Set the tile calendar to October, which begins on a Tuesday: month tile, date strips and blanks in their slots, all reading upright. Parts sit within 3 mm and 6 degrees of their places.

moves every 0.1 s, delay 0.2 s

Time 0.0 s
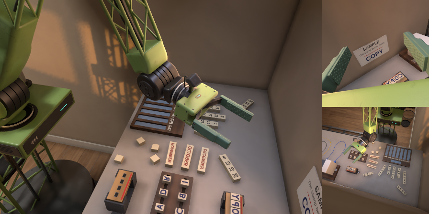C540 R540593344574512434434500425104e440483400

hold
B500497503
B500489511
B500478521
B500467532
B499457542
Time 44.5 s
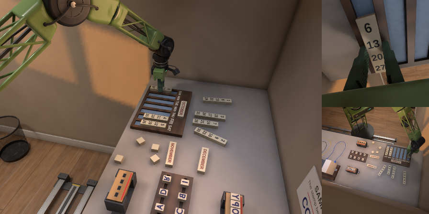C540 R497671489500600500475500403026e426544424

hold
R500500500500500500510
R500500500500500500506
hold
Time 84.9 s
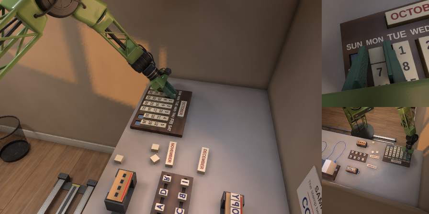C540 R516669474568571482475500403032e418539428

hold
R500492500
R500484499
R498483494
R496488486500500500508
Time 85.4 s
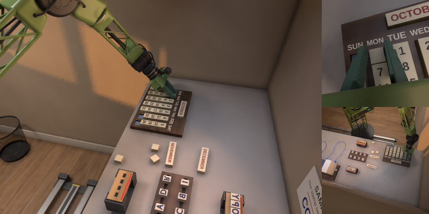C540 R516667474568571482475500403032e418538428

R493491472
R490492460
R489496454500499500500
R488498452
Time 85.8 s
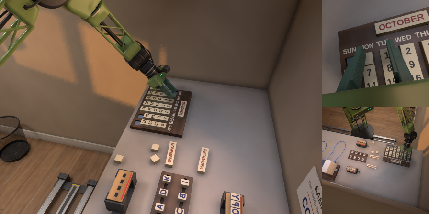C540 R513662465569571482475500403040e416531423

R487500452
R487500451
R487500452
R488500451
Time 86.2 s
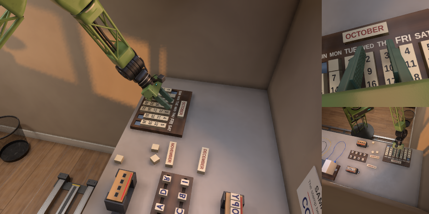C540 R508661445569570483476500403040e416521413

R488500452500499501500
R487501452
R487502452
R488505452
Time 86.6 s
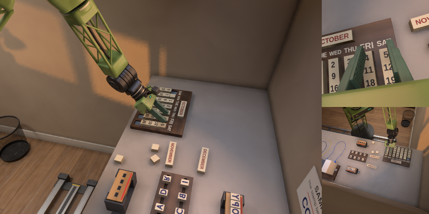C540 R502661424569571484477500403040e417514403

R488508453
R489510456499500500500
R492511467
R495510480500500500500
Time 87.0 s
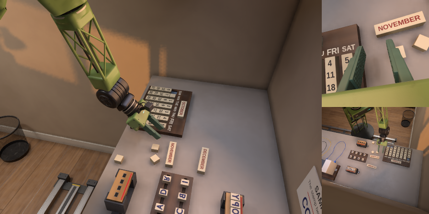C540 R496663404569571484477500403040e420510393

R497506491
hold
hold
hold
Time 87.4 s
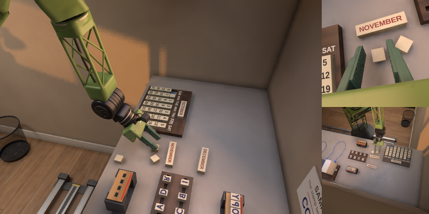C540 R494666397569571484478500402040e423511389

R500505500
R500509500
R500512500
R500510500
R500508500
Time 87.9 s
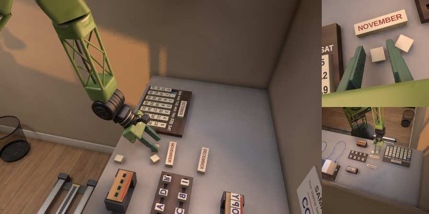C540 R494668397569571484478500403040e424512390

R500504500
R500502500
hold
R500500500500500500475
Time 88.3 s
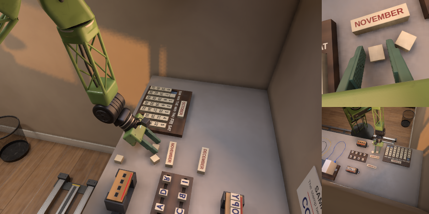C540 R494672397569571484478500403040e426515391

hold
hold
hold
hold
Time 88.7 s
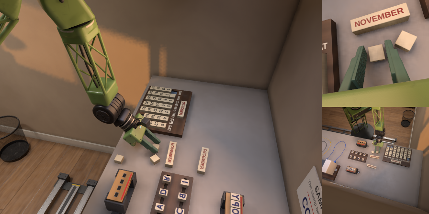C540 R494672397569571484478500403029e426515391

hold
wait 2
R500491500
R500481501
R497476506
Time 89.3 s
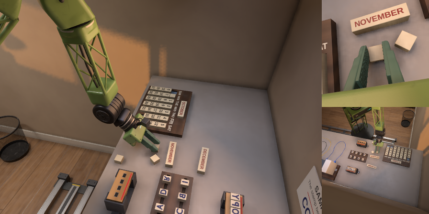C540 R494672397569571484478500403025e426514391

R495479513
R490483525
R486486536500501500500
R483492543
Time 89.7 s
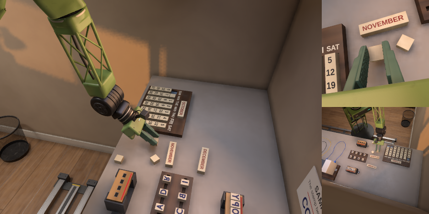C540 R493663399569571484478500403025e420508390

R482497545
R482500545
R483501545500501500500
R483502543
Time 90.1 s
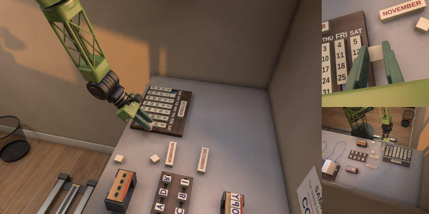C540 R487659416569571483477500403025e411507400

R484504540
R488504530
R493504519501501500500
R497505509
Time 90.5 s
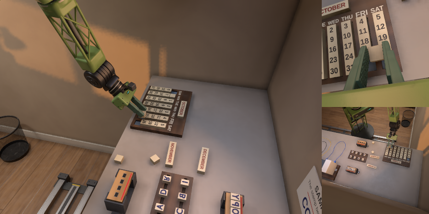C540 R480660435569571483476500403025e404510412

R499507503500500500500
R500505500
hold
R500500499
